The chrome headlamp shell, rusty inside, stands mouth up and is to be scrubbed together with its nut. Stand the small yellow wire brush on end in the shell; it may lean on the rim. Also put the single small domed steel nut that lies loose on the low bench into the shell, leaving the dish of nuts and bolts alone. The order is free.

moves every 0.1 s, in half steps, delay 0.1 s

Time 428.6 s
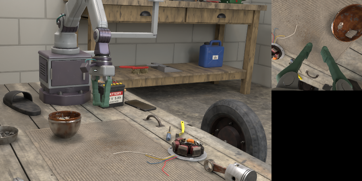C514 R486586545500599484430511570028

R604508526493470512500
R602512530491470511500
R602516537491470511500
R599518540491472511500
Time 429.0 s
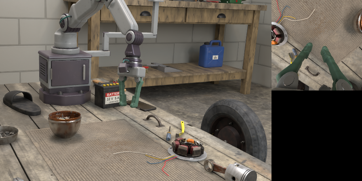C514 R508588551495597478415507552028

R598520542489472509500
R596524546488474508500
R592528551487474509500
R590530555487476509500
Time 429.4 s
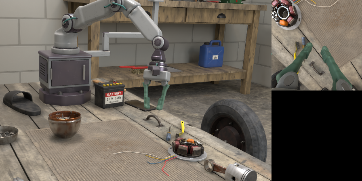C514 R527592559492595470407504536028

R587534557486476507500
R582540561484476506500
R574544561485478503500
R566546559487482502500
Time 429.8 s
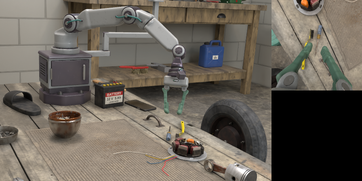C514 R545599571493591459402500518028

R548538547489486502500
R532528537491488501500
R517516518
hold
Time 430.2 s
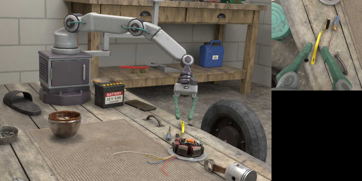C514 R556607582496587450400500507028

R500500500
hold
hold
R497512507500500500495
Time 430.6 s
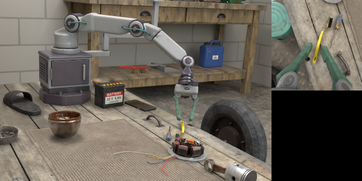C514 R557608583497587450400500506028

R493526514
R494530513
R497526507
R498520501
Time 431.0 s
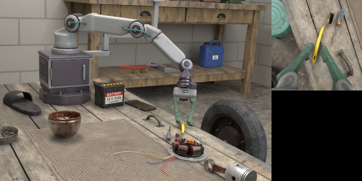C514 R556613585497587450400500506023

R500514500
R500508500
R500508500500500500490
R500508500502500499490
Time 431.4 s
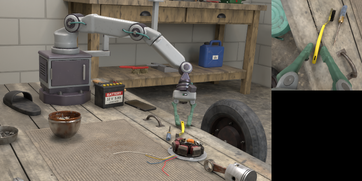C514 R556614585497586450400500506023

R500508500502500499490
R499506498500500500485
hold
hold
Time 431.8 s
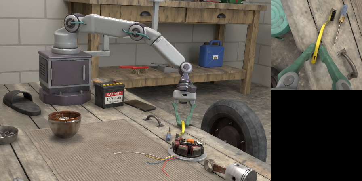C514 R556615585497587450400500506010

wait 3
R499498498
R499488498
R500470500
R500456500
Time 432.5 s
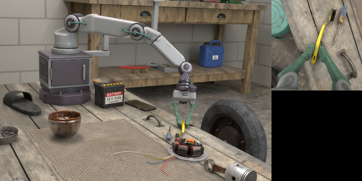C514 R556614585497587450400500506010

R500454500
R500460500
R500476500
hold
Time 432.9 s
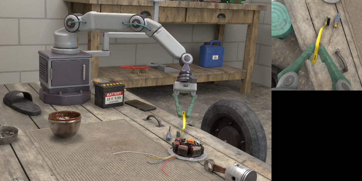C514 R556605585497587450400500506011

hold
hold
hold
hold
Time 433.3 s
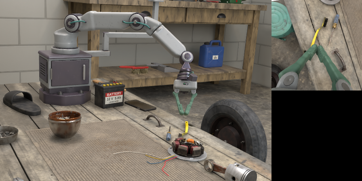C514 R556604585497587450400500506000

R508514494496496501525
R518528491491494501500
R518536491488492501500
R515534490487492499500
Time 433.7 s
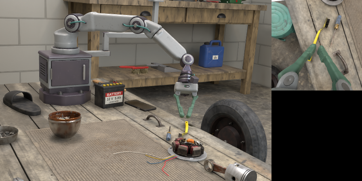C514 R558607584498585447400500504015

R510532493
R506526498
R503518501
R500514500
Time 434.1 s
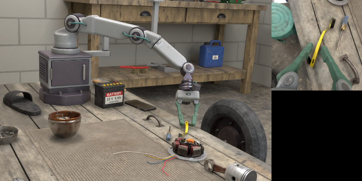C514 R560614582500582443400500500025

R500508500
R500508500500500500490
R500508500500500500490
R500508500500498500490
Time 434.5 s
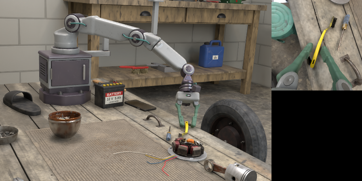C514 R560614582500582442400500501025

R497508499500500500483
hold
hold
hold
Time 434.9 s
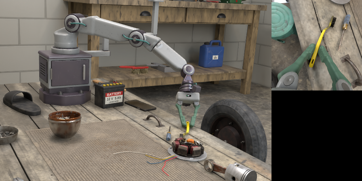C514 R560614582500582442400500500010

hold
R498504501
R498498501
R498488501
R500470500
R500456500
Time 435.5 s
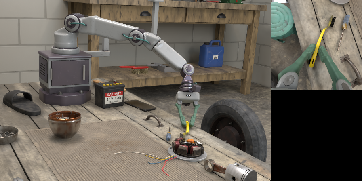C514 R560614583500582442400500500010

R500454500
R499462498
R499478498
R500492500
